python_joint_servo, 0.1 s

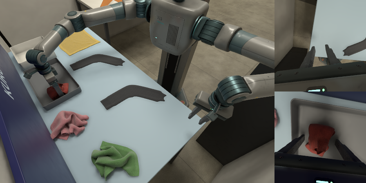R joints 85 36 -88 62 87 -88 35, 755 -349 21, 0 0 -100, -16 -99 0, 122. L joints 125 74 -119 118 108 -84 52, 468 403 143, -3 -17 -98, 20 -97 17, 40. Torso joints 611. Base. Camera 897 411 765, -48 -40 -79, -64 77 0
right.servo_j([1.487, 0.629, -1.531, 1.078, 1.512, -1.531, 0.608])
right.gripper.move(0.122)
left.servo_j([2.179, 1.300, -2.081, 2.058, 1.893, -1.474, 0.904])
left.gripper.move(0.040)
torso.move(0.611)
base.move(0.000, 0.000, 0.000)

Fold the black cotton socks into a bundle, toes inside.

right.servo_j([1.508, 0.635, -1.523, 1.090, 1.518, -1.557, 0.614])
